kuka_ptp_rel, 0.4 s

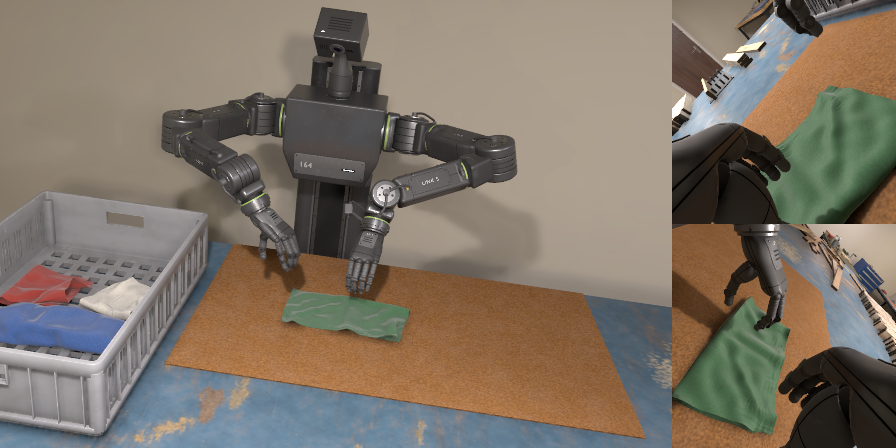R joints 93 30 -92 77 111 -57 -31, 588 -46 119, 0 0 -100, 29 96 0, 55, tips 13 6 105, 17 73 105, 3 73 105, -10 73 102, -23 75 92. L joints 103 45 -114 116 52 -55 74, 534 126 62, 4 -1 -100, -97 22 -4, 49, tips 13 -9 104, 17 -70 106, 4 -70 105, -11 -71 102, -23 -72 92. Torso joints 624. Base. Camera 1873 167 807, -91 -7 -41, -12 99 10

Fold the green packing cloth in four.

R: PTP_REL {A1 -1.11, A2 -0.44, A3 2.26, A4 -1.72, A5 3.28, A6 -4.81, A7 -9.42}
R: GRIP(55.0)
L: PTP_REL {A1 -2.86, A2 -0.21, A3 -0.31, A4 1.31, A5 -5.17, A6 -0.74, A7 3.95}
L: GRIP(49.5)
